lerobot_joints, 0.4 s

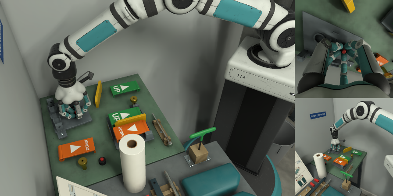R joints 51 62 61 0 57 -81, 491 -539 34, 0 0 -100, 87 50 0, 17, tips 0 -17 144, 16 -6 144, 10 13 144, -9 13 144, -16 -5 144. Torso joints 678. Base. Camera 918 60 754, -61 -40 -69, -54 84 0
{"j1.pos": 51.3, "j2.pos": 62.0, "j3.pos": 61.4, "j4.pos": -0.1, "j5.pos": 56.5, "j6.pos": -81.0, "grip.pos": 11, "thumb_x.pos": 0.0, "thumb_y.pos": -17.4, "thumb_z.pos": 143.9, "index_x.pos": 16.2, "index_y.pos": -5.7, "index_z.pos": 144.0, "middle_x.pos": 10.0, "middle_y.pos": 12.9, "middle_z.pos": 143.7, "ring_x.pos": -9.4, "ring_y.pos": 12.9, "ring_z.pos": 143.8, "little_x.pos": -15.8, "little_y.pos": -5.1, "little_z.pos": 143.7, "t1.pos": 678.3, "forward.pos": 0.0, "left.pos": 0.0, "turn_left.pos": 0.0}

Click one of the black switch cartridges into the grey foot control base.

{"j1.pos": 51.4, "j2.pos": 61.2, "j3.pos": 61.8, "j4.pos": 0.0, "j5.pos": 57.0, "j6.pos": -81.1, "grip.pos": 12, "thumb_x.pos": 0.0, "thumb_y.pos": -19.4, "thumb_z.pos": 144.2, "index_x.pos": 17.2, "index_y.pos": -5.7, "index_z.pos": 144.0, "middle_x.pos": 10.4, "middle_y.pos": 13.8, "middle_z.pos": 144.4, "ring_x.pos": -9.8, "ring_y.pos": 13.7, "ring_z.pos": 144.4, "little_x.pos": -16.8, "little_y.pos": -5.5, "little_z.pos": 144.2, "t1.pos": 678.3, "forward.pos": 0.0, "left.pos": 0.1, "turn_left.pos": 0.0}
